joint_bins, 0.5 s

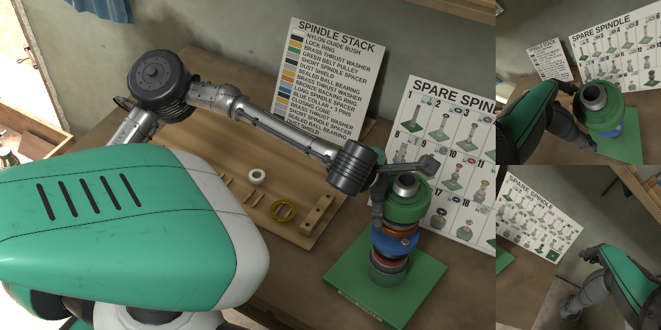R joints 105 75 -49 96 -96 101 -163, 466 -406 405, 2 0 -100, 100 3 2, 96, tips 15 -12 123, 21 106 124, 4 106 125, -13 107 122, -28 104 102. L joints 122 8 -93 99 75 -96 122, 470 -93 250, 12 -18 -98, -87 -49 -2, 96, tips 15 12 123, 24 -106 124, 6 -107 126, -10 -41 66, -21 -39 60. Torso joints 227. Base. Camera -149 -341 1050, 51 44 -74, 61 -79 -5

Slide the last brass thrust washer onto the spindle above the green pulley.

128 128 128 128 128 128 128 255 128 128 128 128 128 128 128 128 128 128 128 128 128 128 128 110 166 98 172 115 122 158 255 128 128 128 128 128 128 128 128 128 128 128 128 128 128 128 128 128 128 128
